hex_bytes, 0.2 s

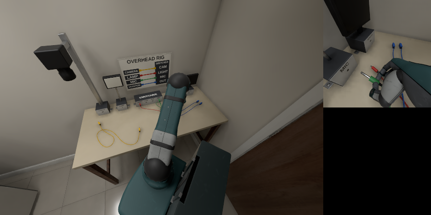R 152 729 753, -46 79 40, 88 37 29, 1, tips 18 35 106, 19 57 108, 6 45 63. Base. Head -59 47. Camera 1629, 0 73 69, 100 0 0

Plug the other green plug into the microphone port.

806809819800800800FFF800800800800800800800800800800800800800800
